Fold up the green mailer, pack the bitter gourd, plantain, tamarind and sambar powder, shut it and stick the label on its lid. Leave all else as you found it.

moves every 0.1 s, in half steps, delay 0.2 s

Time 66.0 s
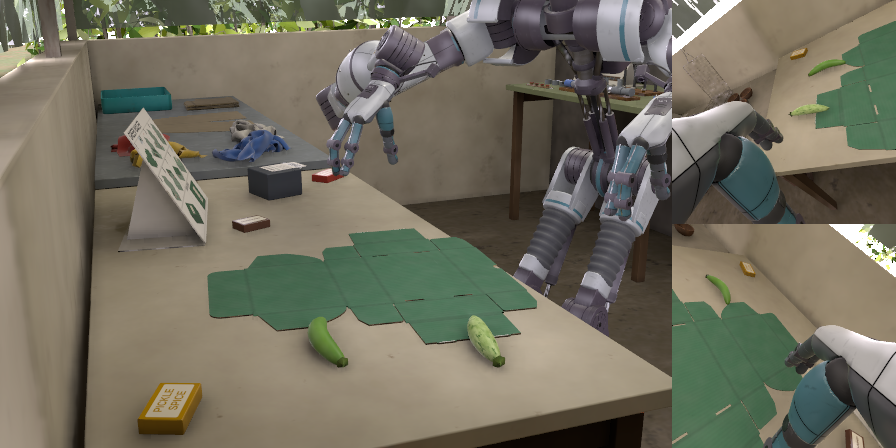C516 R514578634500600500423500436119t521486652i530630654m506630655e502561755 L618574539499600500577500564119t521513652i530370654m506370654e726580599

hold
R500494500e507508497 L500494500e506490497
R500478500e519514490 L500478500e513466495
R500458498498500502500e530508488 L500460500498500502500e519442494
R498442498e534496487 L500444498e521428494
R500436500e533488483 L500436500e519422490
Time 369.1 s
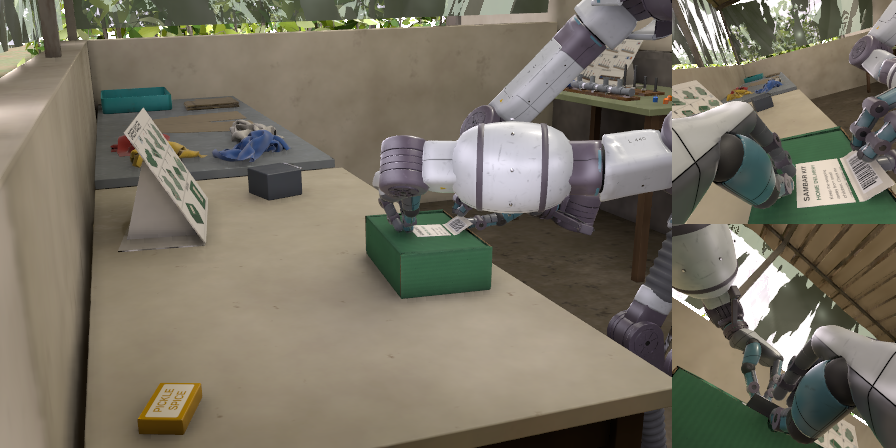C516 R561598602410541482460409492008t522538653i530567655m506566655e595579725 L530597595520588542538533413000t521450652i530435655m506439652e635555529

Rt501509498i500495498m500498499 Lt501490497i500508497m500501501
Ri500495498 Lt502481493i499514494m500503499
Rt501507498i500495499m500496499 Lt503478491i499516493m500505499
hold
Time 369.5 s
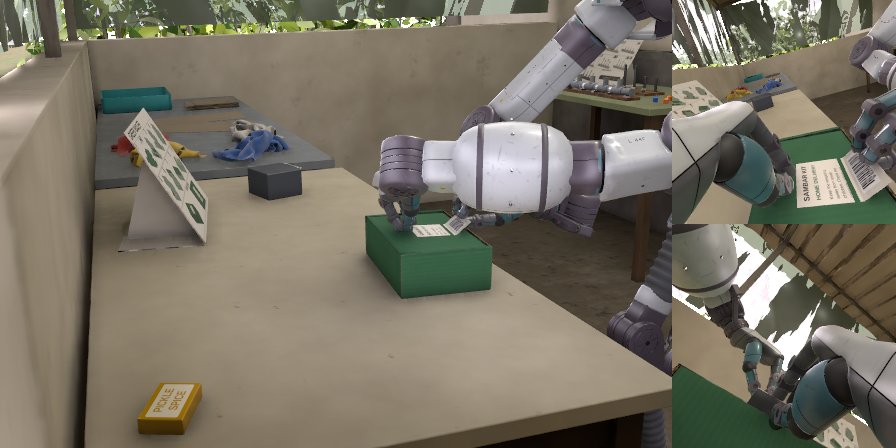C516 R561598602410541483460409492000t522544652i530564653m506566653e596579725 L530597595520588542538533413000t520449652i530436655m506439652e635555529

Lt504479492
Rt500507498i499495498
Ri499495498m500498500
R494500499
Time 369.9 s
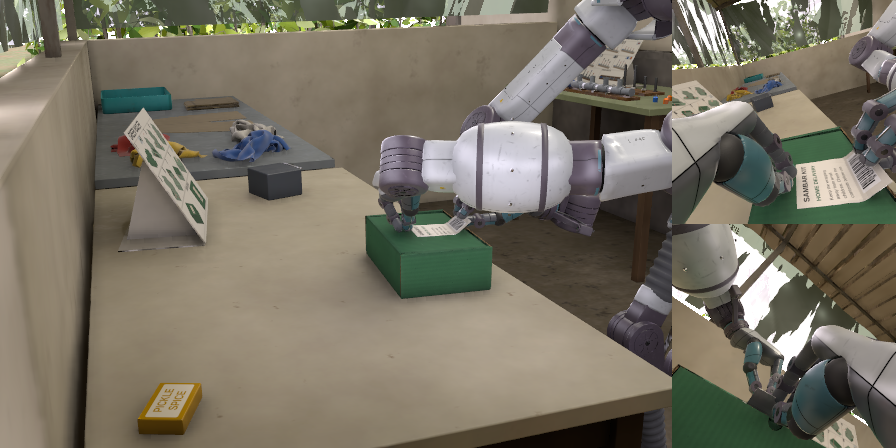C516 R561598602410541483460409492000t522545652i530563653m506563653e596579725 L530597595520588542538533413000t520447652i532437654m506440652e635555529

R489496498500500498500i500495498 Lt503481491i498514493m501504498
R487490498501500496500t501508498i500494498 Lt502488495i498509496m500501500
R485486499501500494500 Lt501494497i498505498m500499501
R485484497501500494500m500498499 Lt500502500i499500500m499497502
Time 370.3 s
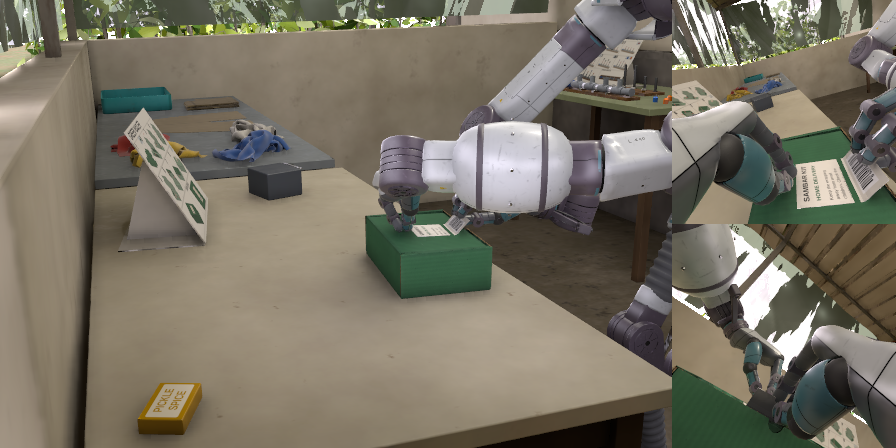C516 R560597602411541482459409492000t522545652i529562653m506563654e595579725 L530597595520588542538533413000t521447652i532437654m506439652e635555529

R485484497501500496500 Lt500502500i499500500
R487484496501500496500i500492497e486488501 Lt500502500i500500499
R487484496501500496500
R487488498501500496500 Li500501500
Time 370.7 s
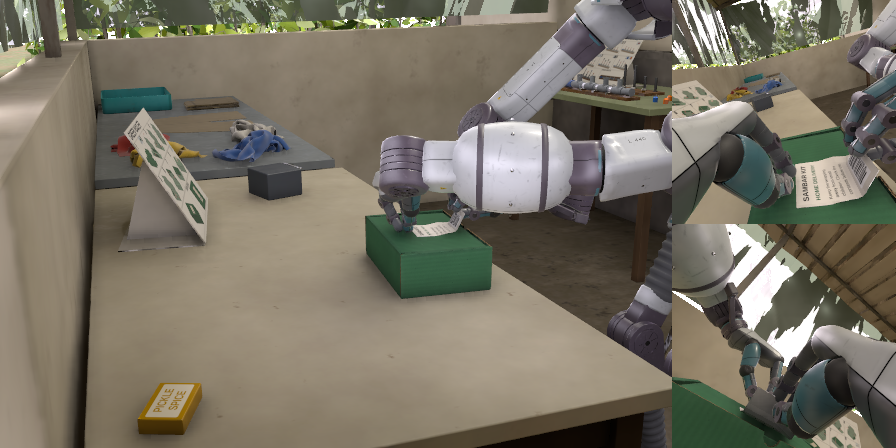C516 R558594602412545483456411492000t522545652i530564654m506562654e594578725 L530597595520588542538533413000t520450652i531436655m506439652e635555529

hold
R496502499
Lt500499500m500498502
hold
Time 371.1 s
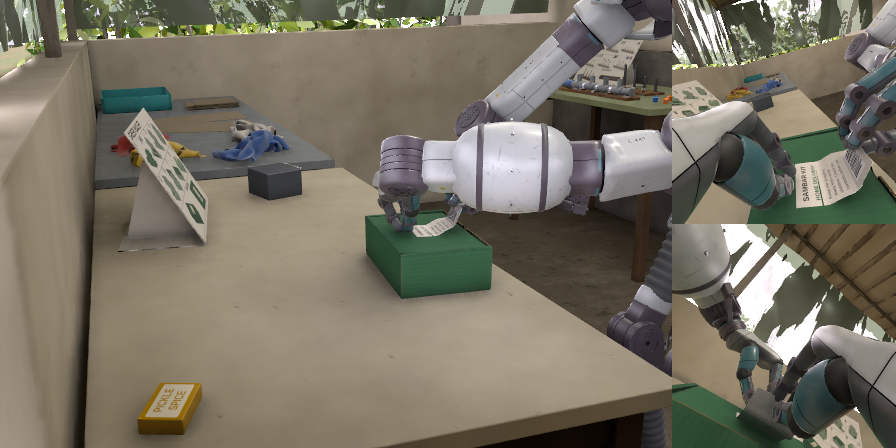C516 R557592602414547483453412491000t522545652i530564654m506562654e592576726 L530597595520588542538533413000t520450652i531435655m505439652e635555529

R495500497
R491492498502500498500
R489484498501500496500 Lt501490497i499507497m500501501
R487482496501500496500 Lt503482493i499513494m501503499
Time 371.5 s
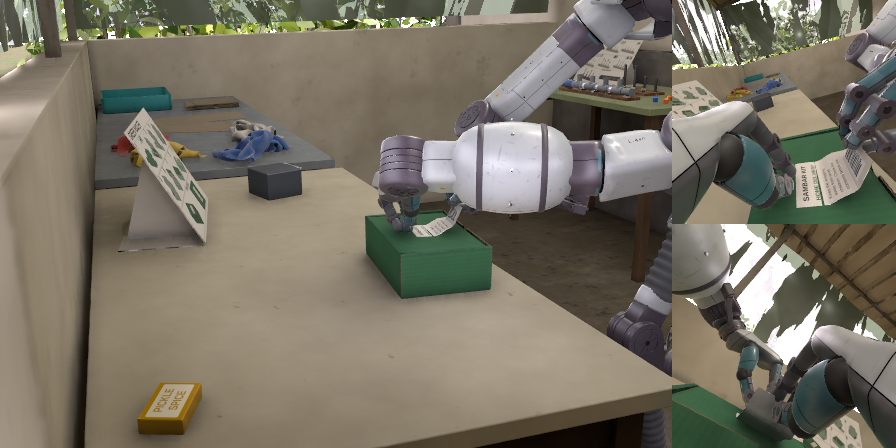C516 R556591602414548483453412491000t522545652i530564654m506562654e592576726 L530597595520588542538533413000t520450652i531436655m506439652e635555529

R487482496501500496500 Lt503478491i499515493m501505499
R489480496501500496500
R491478498501498496500 Lt504479492i497514494
R491478498501498496500t500506498e488486500 Lm500504499
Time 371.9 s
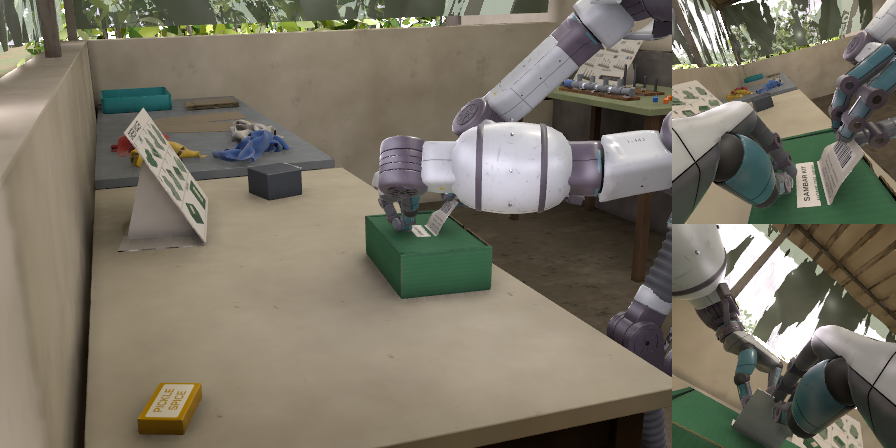C516 R554588601415551484450414491000t522545652i530562654m506561653e591575726 L530597595520588542538533413000t521447651i532438654m507439651e635555529

R489482498501500496500t500504499i499496498e488486500
R489482498501500496500t500503499i499497499e489490498
R489482498499500496500e492492500 Lt504480492
R489480498
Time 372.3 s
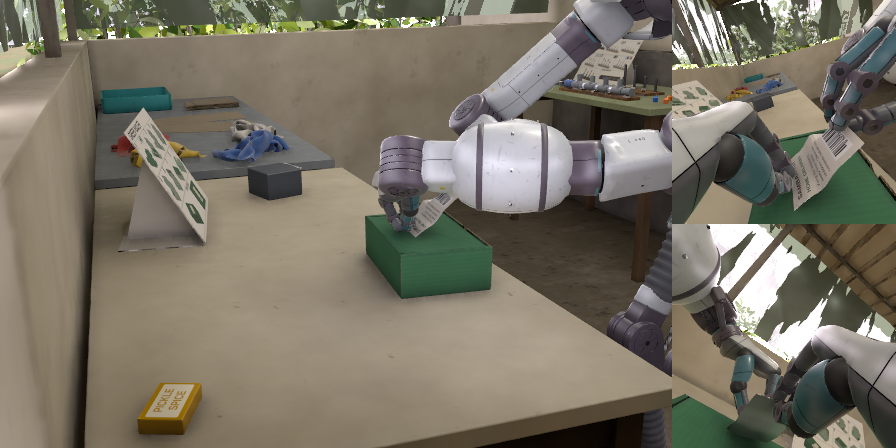C516 R552583601417553484448415490000t522546652i530561653m506562653e589572726 L530597595520588542538533413000t520447651i530436654m506439652e635555529

R487478498
R489478498
R489478498
R493480497 Lt504481492
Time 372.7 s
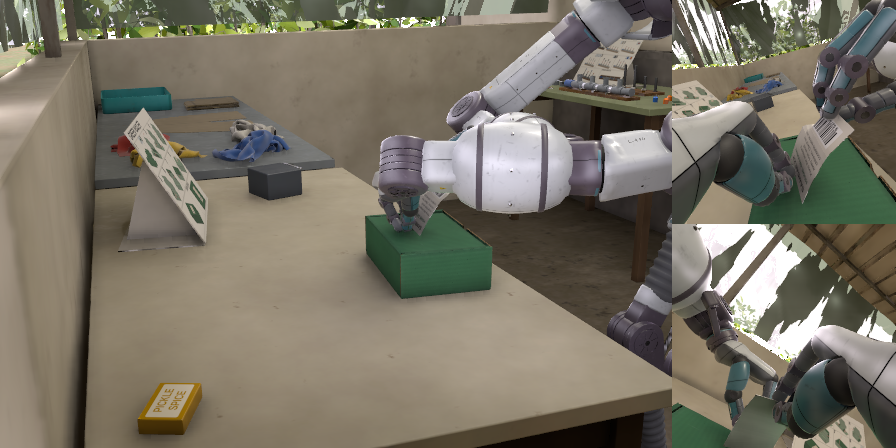C516 R550579600418554484447416490000t521545652i529561653m506562653e587571726 L530597595520588542538533413000t520447652i530436654m506439652e635555529

R494486499 Lt503487495i500511496m500502500
R496494499 Lt502495498i501505498m499499501
Lt501502500i501500500m499497503
Lt500503500m499496503
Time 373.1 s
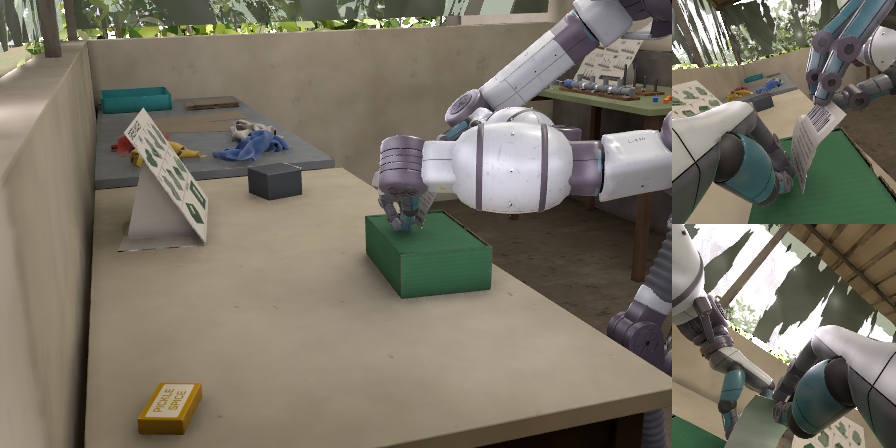C516 R549575600418554484447416490000t521545652i529561653m506562653e586569726 L530597595520588542538533413000t520447652i530436655m506439652e635555529

hold
L500504500
L500490500m499497502e499490494
L496474491e496482489
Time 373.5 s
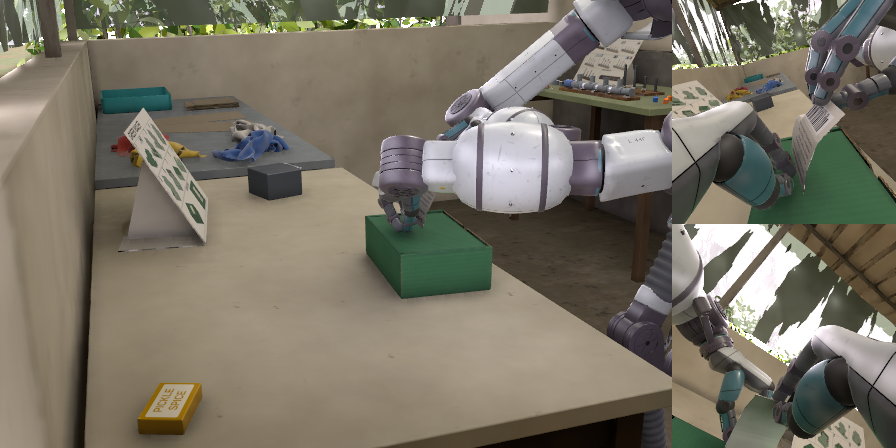C516 R549575600418554484447416490000t521545652i529561653m506562653e586569725 L530597595520588542538533413000t520450652i531436655m506439652e635555529

L490460471e493474487
R498502500496502501500 L493464452t502491497i499506498m501503499
R489506498489508504500 L497470442t503482493i499512495m501506497
R481512496483512505500 L504482436t503482493i499512495m501506497
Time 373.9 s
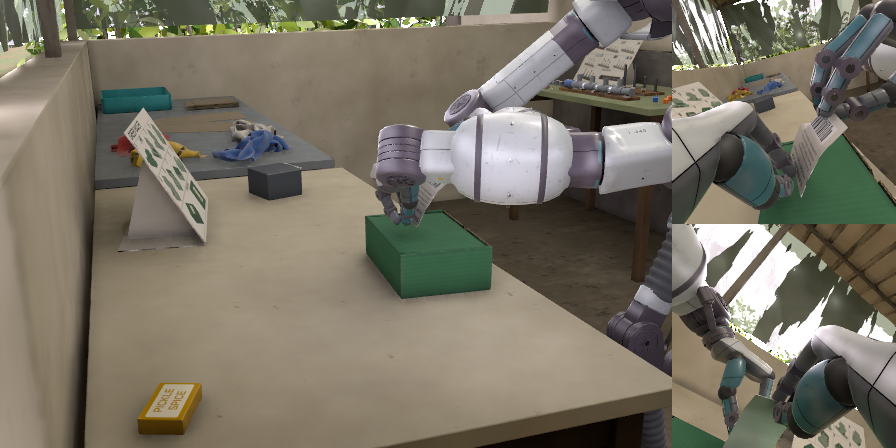C516 R549575600418554483447416490000t521545652i529561653m506562653e586569725 L529592591521588542538532413000t520450652i531436655m505436654e634552527

R476516492481512508500e510518476 L509490431t502490497i499507497m501503499
R476516492481512510500e507514474 L510494445t501499499i499501499m501500500
R475518495484512511500 L505498473t501503501i499498501m500498501
R481516496487510509500 Li500499500
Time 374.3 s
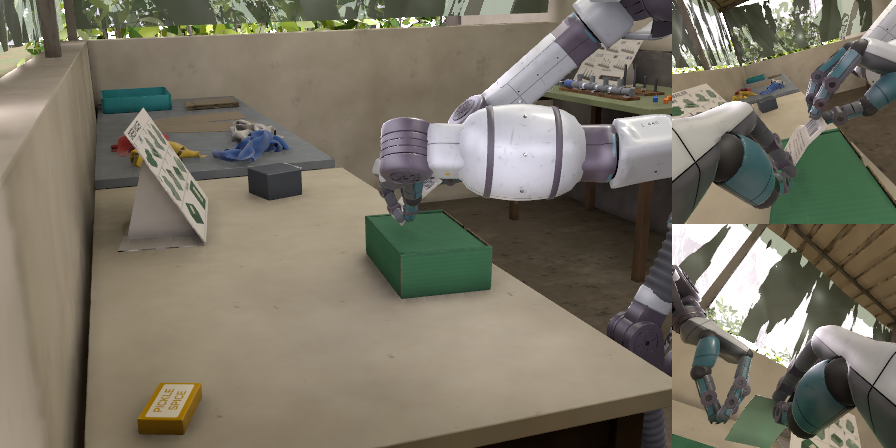C516 R545577599414548484450413504000t521545652i529561653m506562653e588572722 L530588578521588542538533413000t520447651i531437654m506438654e636549523

R489510498493506505500
hold
Lm500501500
Lt501492497i499506498m501503498
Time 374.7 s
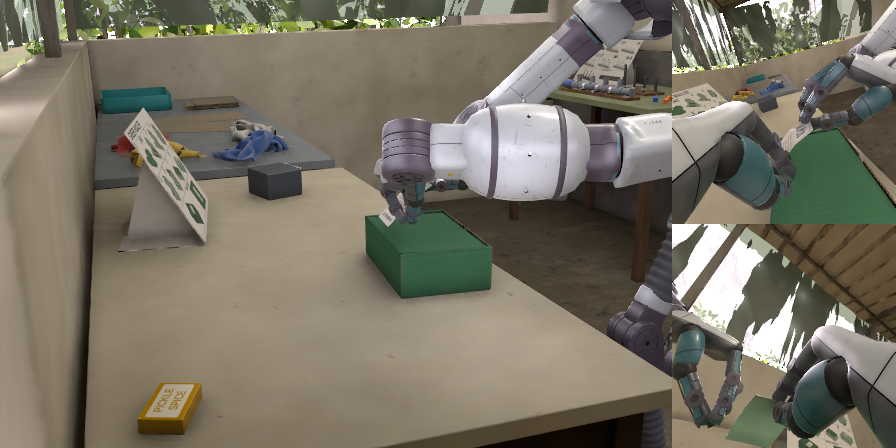C516 R541579599411542485456411514000t521545652i529561653m506562653e589575717 L530587576521588542538532413000t520450652i531435655m505436654e636548522

Lt502483493i499512495m501506497
R502504502 Lt503482493i499512495m501506497
R509512502500498502500 Lt502491497i499506498m500503499
R517520505 Lt501499500i499501500m500501500
R521526504500500502500 Lt500504501i499498501m500499501
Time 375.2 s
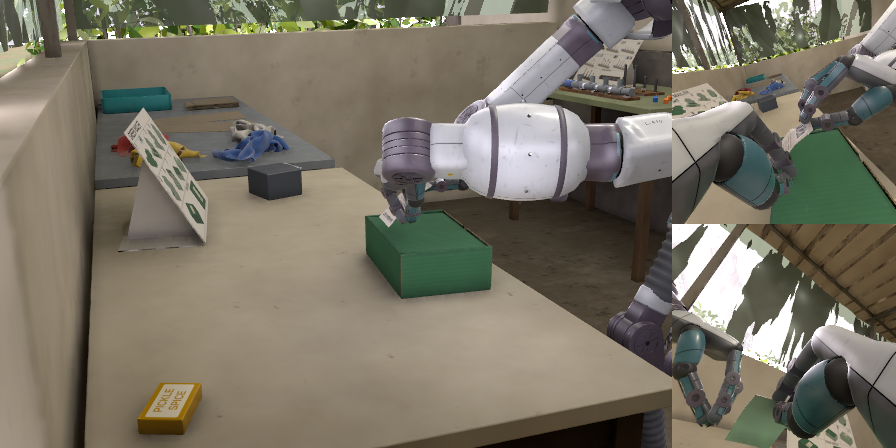C516 R541579598411542485456411514000t521545652i529561653m506562653e589575717 L530587576521588542538532413000t520447650i532437654m506438653e636548522

R519526504 Lm500499500
R515524503
R513524502e506506499
R513526502e506506499 Lt501492497i500506498m500503499
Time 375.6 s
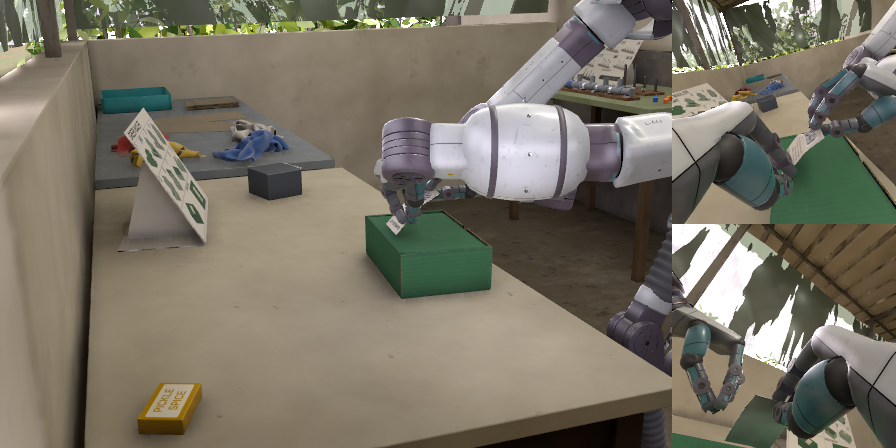C516 R545584599410541485457411513000t521545652i529561653m506562653e592577718 L530587576521588542538532413000t520450651i531435655m506437654e636548522

R515530503e510510500 L501500504t503482494i499512495m500506498
R517536503 L498502523t503479492i499514494m501507497
R515536503e527524503 L496506542t502487495i499508496m501504498
R511534502e535530503 L496508552t501495498i499503498m500501499
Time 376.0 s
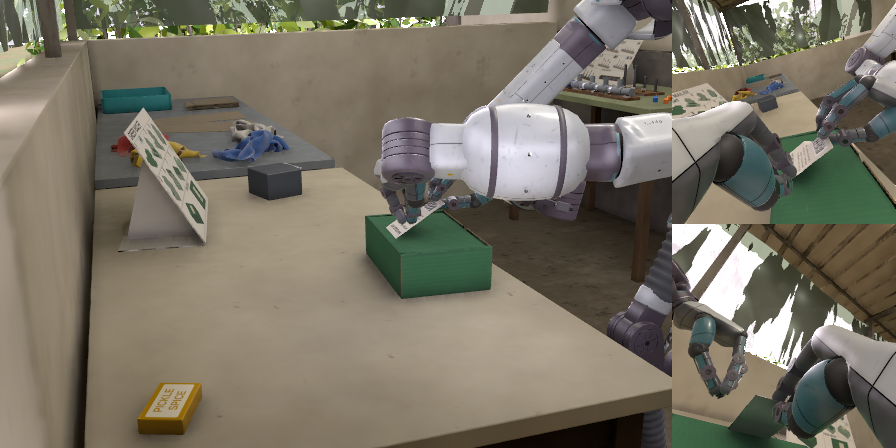C516 R548589600410541485457411513000t521545652i529561653m506562653e594579718 L530587576521588542538532413000t520448651i531437654m506438654e636548522

R509532502e533528504 L496510552t500503500i499498500m499499500
R506524501 L496508552t500504501i499498501m499499500
R502518502 L497512549i500499501e494508513
R500510502 L500518541
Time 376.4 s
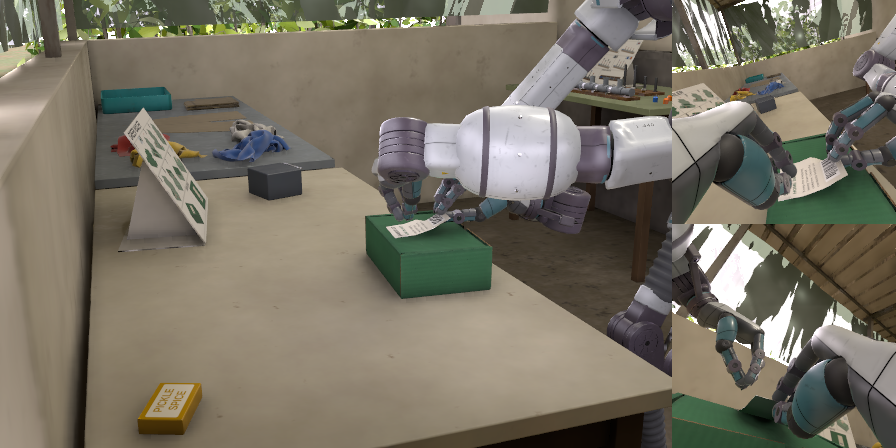C516 R551596600410541485457411513000t521545652i529561653m506562653e600584719 L530589586521588542538532413000t520448650i532436654m506437654e635550525

L502526530t501496500i500504499m500501500
L503528518t502487496i499510496m501504498
L501524506t503478491i498515493m501507496
L500522500t503483493i498512495m501506497
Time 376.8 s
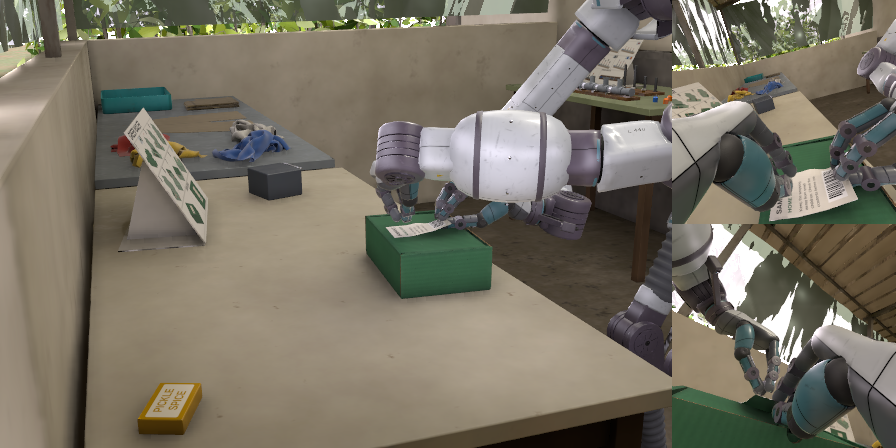C516 R551598601410541485457411513000t521544652i529561653m506563654e601585719 L529593594521588542538532413000t520450651i532435655m505437654e634552528

L500524500t502491497i499506498m500503499
Lt501499500i499501500m500501500
Rt500505499m501497499 L502506498t500504501i499498500m500498501
L500488498
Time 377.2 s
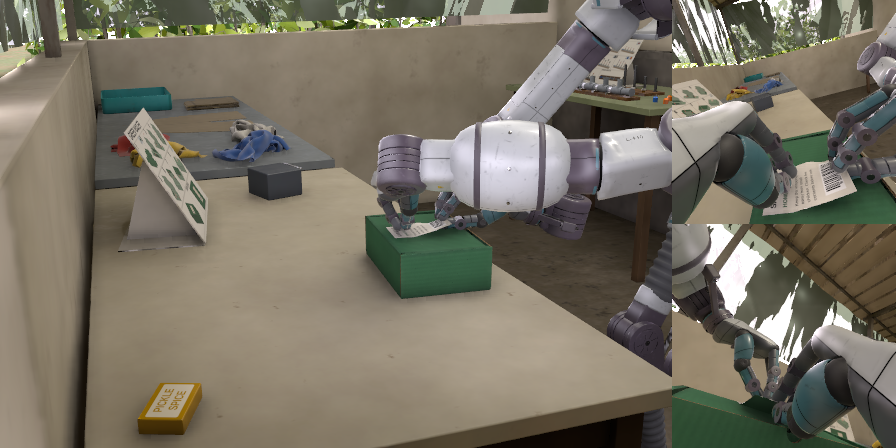C516 R551598600410541485457411513000t521544652i529561653m506563654e601585719 L530597595521588542538533413000t520447651i532437654m506438653e634554529

L500470498i500499500
L504464501
L513476502
L530492507t501491497i499506498m500503499e526502477
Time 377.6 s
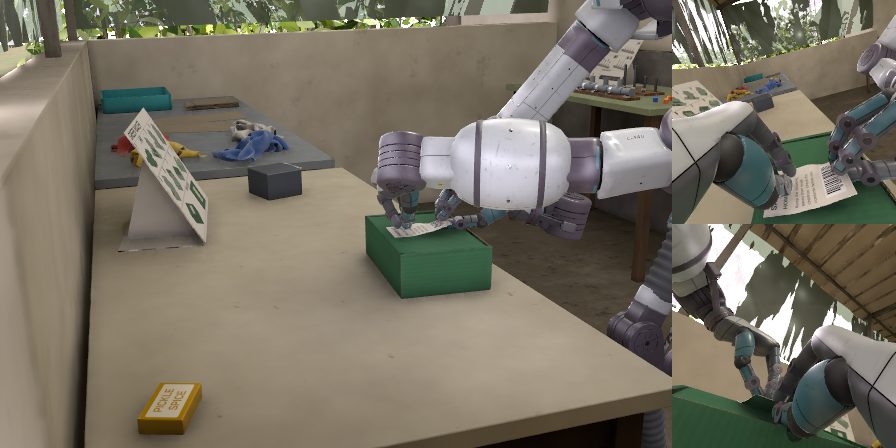C516 R551598601410541485457411513000t521544652i529561653m506563654e601585719 L530594595521588542538533413000t520450651i531435654m506436654e634554528

L542500508t503482494i499512495m500506498e537506471
L538512507t503479492i498515494m501507497
L521518504t502487495i499509496m501504498
L506522501t501495498i498504498m500502499
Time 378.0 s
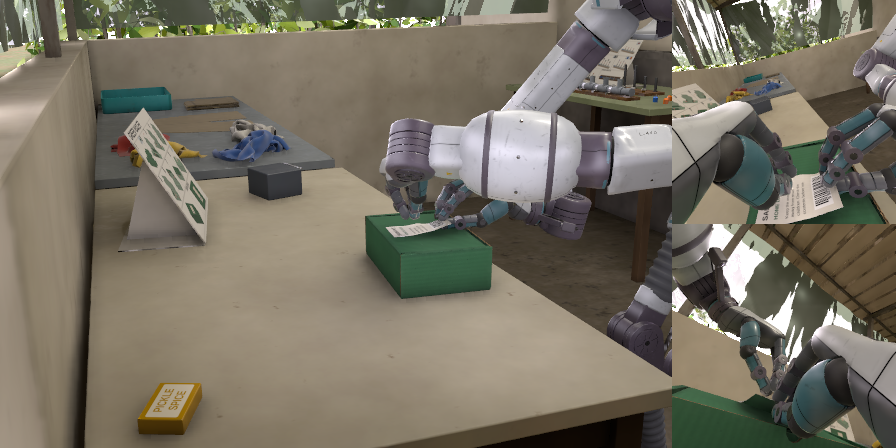C516 R551598601410541485457411513000t521544652i529561653m506563654e601585719 L535592596521588542538532413000t520448651i531437654m506437654e639553524

L500524502t500503500i499499500m499499500
L498524500t500504500i499499500
L500522500
Rt501506499m500496498 L502514498t501498500i500502500m500501500
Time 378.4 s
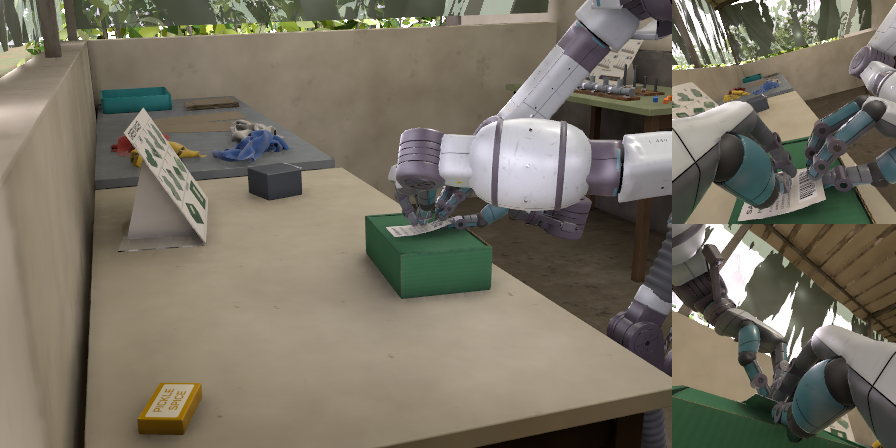C516 R551598601410541485457411513000t521544652i529561653m506562654e601585719 L538596597521588542538532413000t520448651i531436654m506437654e641556524

Rt501508498i500497499m500495497 Lt502489497i499508497m500503499
Rt501510497 Lt503480493i499514494m501506497
Ri500496499m500494497 Lt504480492i498514493m501507497
Rt501510497 Lt504481493i498513494
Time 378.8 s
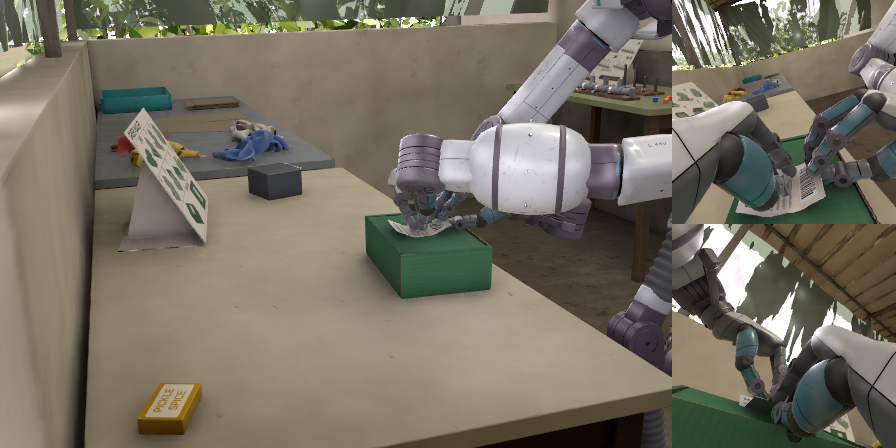C516 R551598601410541485457411513000t521544653i529560653m506563654e601585719 L538597597520588543538533413000t520448651i531437654m505437653e641557524

Rt501508498i500497499m500495498
R500498500t500503499i500499499m500498499 Lm500506498
R500494500t500499500i500501500m500501500 Lt503489496i498509497m500504499
R500494500 Lt502497499i498504499m500502500
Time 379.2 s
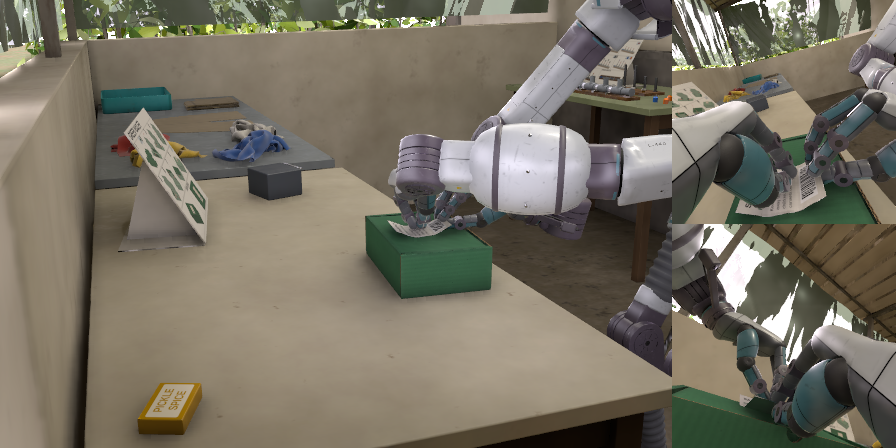C516 R551598601410541485457411513000t521544653i529559653m506563654e601585719 L538597597520588543538533413000t520445650i532438654m506437653e641557524

R500492502t500499500i500502500m501502500 Lt501504501i499499500m500499501
R500492502i500502500 Lt500504501
R500492502t500498499i500504500m500504500 Li500499500
R500494502t500495499i500510501m500509500
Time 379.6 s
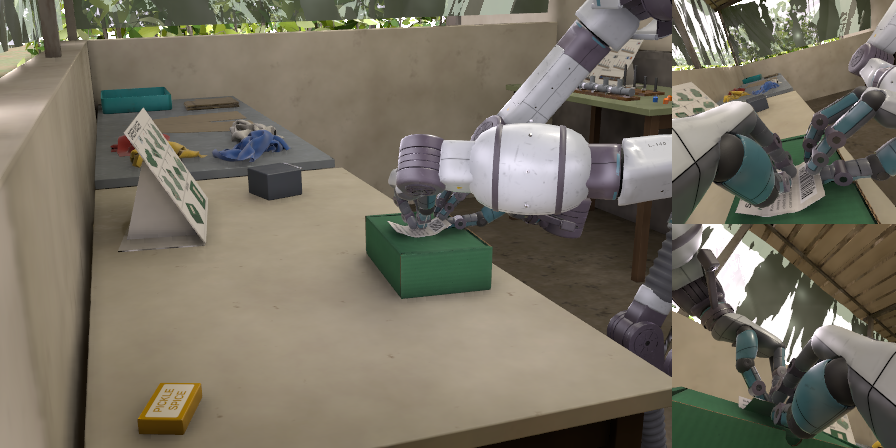C516 R551597601410541485457411513001t522541653i529560653m506564654e601585719 L538597597520588543538533413000t520447651i531436655m506437653e641557524

R502494502t499491499i500517502m500512500
Rt499491499i500515501m500513500 Li500501500
R506498501t499493499i500510500 Lm500500501
R510500500i500504500 Lt501497499i499504499m500501501
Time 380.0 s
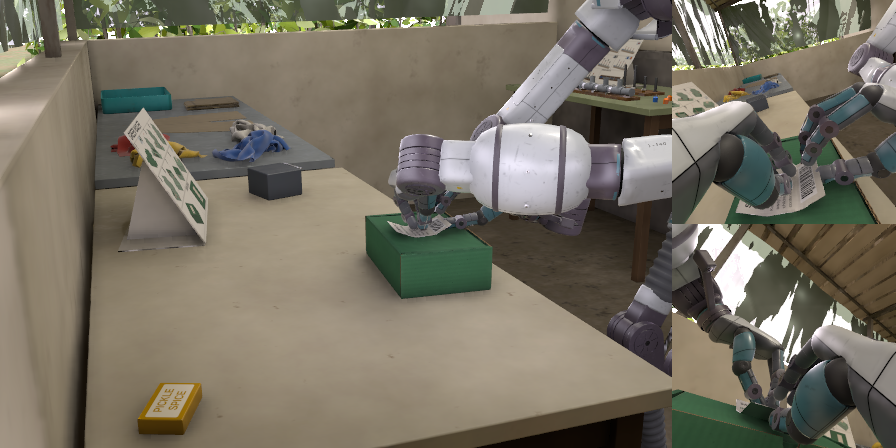C516 R551596601410541485457411513017t522534653i529570654m506572654e601585720 L538597597520588542538533413000t520449651i531435655m506437653e641557524

R512500500 Lt502487496i499510496m500504499
R514502499t499498500 Lt503479491i498515493m500506497
R515502501i500501500 Lt504479492
R516502501
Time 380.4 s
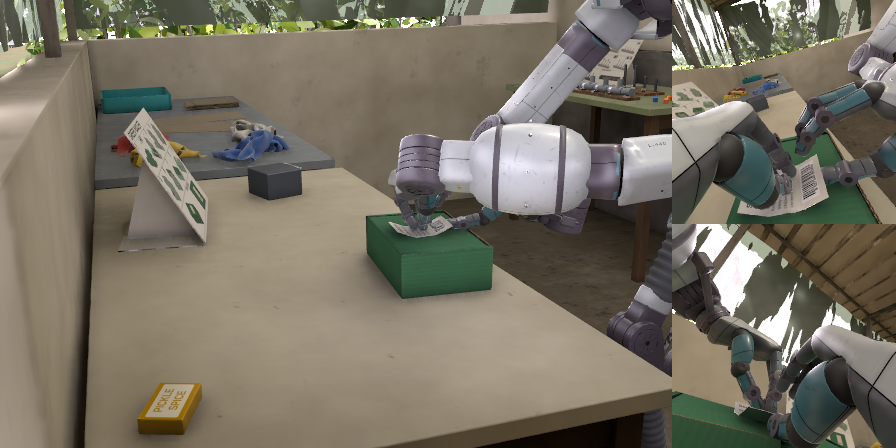C516 R551596601410541485457411514030t522529652i530580654m506581654e601585720 L538597597520588542538533413000t520448651i531437655m506438653e641557524

R516502501t499498500 Li498513494m501505499
R516502501t499499500 Li497514494
R510502500t500498501 L500510500
R506502499 Lt503484494i498512495m500504499
